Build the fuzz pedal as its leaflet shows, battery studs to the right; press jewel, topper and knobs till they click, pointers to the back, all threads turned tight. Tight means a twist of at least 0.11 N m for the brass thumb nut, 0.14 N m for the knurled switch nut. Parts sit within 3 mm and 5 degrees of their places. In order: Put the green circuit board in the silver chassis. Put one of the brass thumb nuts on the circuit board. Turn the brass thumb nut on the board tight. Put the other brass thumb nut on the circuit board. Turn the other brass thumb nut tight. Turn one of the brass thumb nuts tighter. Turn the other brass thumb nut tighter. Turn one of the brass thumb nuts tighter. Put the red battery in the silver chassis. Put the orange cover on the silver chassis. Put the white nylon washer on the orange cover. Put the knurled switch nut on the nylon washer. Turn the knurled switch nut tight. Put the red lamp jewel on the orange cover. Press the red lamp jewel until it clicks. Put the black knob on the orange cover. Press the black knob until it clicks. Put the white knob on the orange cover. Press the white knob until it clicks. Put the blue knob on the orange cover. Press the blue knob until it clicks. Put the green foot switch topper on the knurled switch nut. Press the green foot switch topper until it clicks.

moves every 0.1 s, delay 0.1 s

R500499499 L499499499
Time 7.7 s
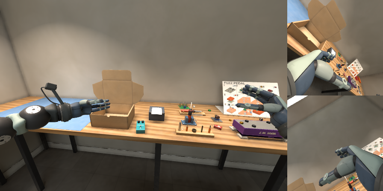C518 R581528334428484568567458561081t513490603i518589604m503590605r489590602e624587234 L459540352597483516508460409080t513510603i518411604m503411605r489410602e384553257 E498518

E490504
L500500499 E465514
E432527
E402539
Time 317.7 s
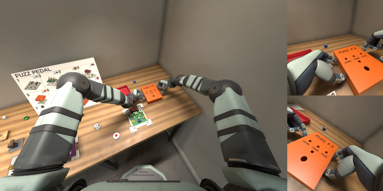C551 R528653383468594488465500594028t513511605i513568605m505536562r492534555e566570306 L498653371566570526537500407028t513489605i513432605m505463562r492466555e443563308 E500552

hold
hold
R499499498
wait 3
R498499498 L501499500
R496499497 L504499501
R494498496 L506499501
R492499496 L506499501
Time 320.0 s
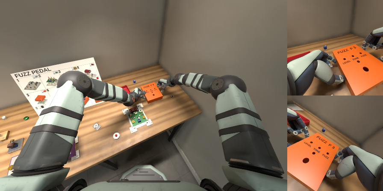C551 R526647382470595489467500594028t509511604i511568605m505536562r492534555e565562305 L499648372564573526538500408028t508489604i511431605m505463562r492466555e444559307 E500552

R482460484t514498500i505497501 L506455491t515499501
R479463477t515498500 L503458484t516499500i505502500
R475468470i505497501 L499463478
R472474465499497502500t516499500i506497501 L495470473501500497500t517499500
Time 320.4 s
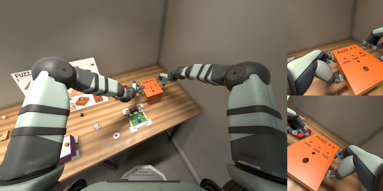C551 R522630374470595490467500594029t510510604i512567606m505536562r492534555e567547301 L494631364563573526538500408029t509489604i512431605m505463562r492466555e438544302 E500552

R470481461 L493478469t517499500
R468488458t517499500 L492486466502500497500t517499500i504503500
R467494456499496503500i505497500 L491491464t518498500
R467498456 L491494465501499497500
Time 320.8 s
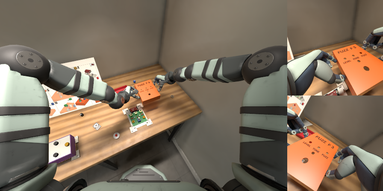C551 R515626361470595490466499594029t511510604i513567606m505536562r492534555e567536295 L487628350563572527539500408029t510490604i513432605m505463562r492466555e430536297 E500552

R467500456t517500500 L491497465i504502501
R467502456498497502500t517501499i504499500 L491501465t518497499
R468508458t518501499 L492506468501499497500t519497499
R469515461499497503500 L494513472
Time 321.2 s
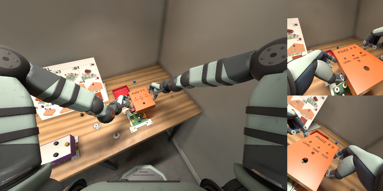C551 R507628346471595489465500594029t511510604i513567605m505536562r492534555e564531293 L479630335563572528540500409029t511489604i513432605m505463562r492466555e423535295 E500552

R473517467t518501499 L497516478i503503500
R477514474t519502499 L501513486t519498499
R481509481 L504507493t520497499
R484504486i505499500 L507501498
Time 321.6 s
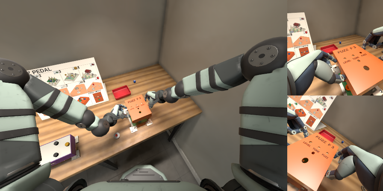C551 R503634338471595489464500593029t511510604i513567605m505536562r492534555e561533295 L474636327563573528541500409029t511489604i513432605m505463562r492466555e415544296 E500552

Rt520502500 Lt521497499
Li503503501
Rt521502499 Lt522497499
Li503504501
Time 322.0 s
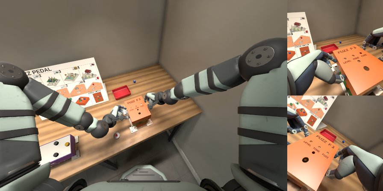C551 R503635338471595488464500593028t511511604i513568605m505536562r492534555e561533295 L474636327563573528541500409029t510489604i513432606m505463562r492466555e414545296 E500552

R484501492498496504500t521502499 L508501501500498497500t522497499
R481506493498494505500 L506505499499496498500t522496499i503504500
R482512493498495505500 L506509500
R485515492 L508513502500499498500
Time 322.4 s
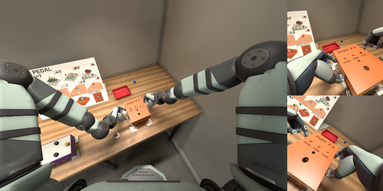C551 R501638338471594486460501592029t511511604i513568605m505536562r492534555e561536297 L473639326561574529544500410029t511489604i513432606m505463562r492466555e416546298 E500552

R485516491 L508515503
R485513491i504498501 L509513503
R486508490t520502499 L509508503t521496499
Li503504500
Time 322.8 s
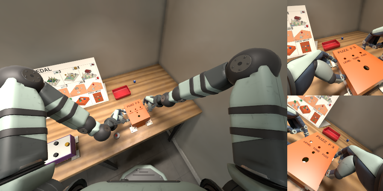C551 R501644338471594486460501591028t511511604i513568606m505536562r492534555e560541299 L473645326561574529544499410029t511489604i513432605m505463562r492466555e418552300 E500552

R486499490t520502499
Ri504497500
Lt520495499
R486501490499499504500t519502499 L510500502
R486503490 L510502502501500497500
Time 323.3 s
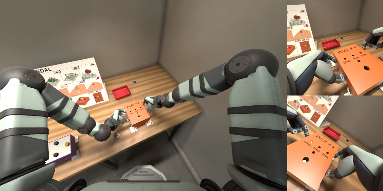C551 R501644338470594486460501591028t511511604i513568605m505536562r492534555e560541300 L473645326561574529544499410029t511490604i513433605m505463562r492466555e418552301 E500552

R486504489498499504500e500510505 L510503502t520494499
R486504490e500510505 L509503502
R486503490499499504500e497509504 L509504502
R486504490499499504500 L510504502t519494499
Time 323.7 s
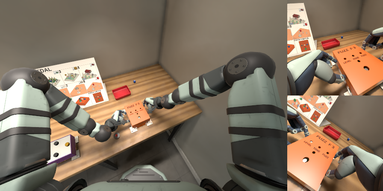C551 R501646338470594486460501592028t511511604i512568605m505536562r492534555e561544301 L473647326561574528543499410029t511490604i512433605m505463562r492466555e419555302 E500552

R486504490t519502500i505496500 L510504502
R485504491 L510503503e510507505
R485504491 L509504503t519493499e510507505
R485504491 L510504503e507509504
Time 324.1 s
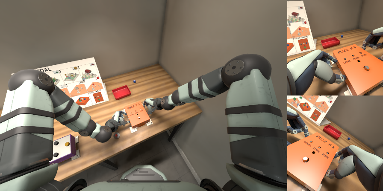C551 R501649338470594486460501592028t511511605i512568605m505536562r492534555e561546302 L473650326561574528543499410029t510490604i512433605m505463562r492466555e422557303 E500552

R485504490t519503499 L510504502
R485504490 L510503503i504503500
R485504491t519503499 L510504503
R485505491 L510504503t519492499
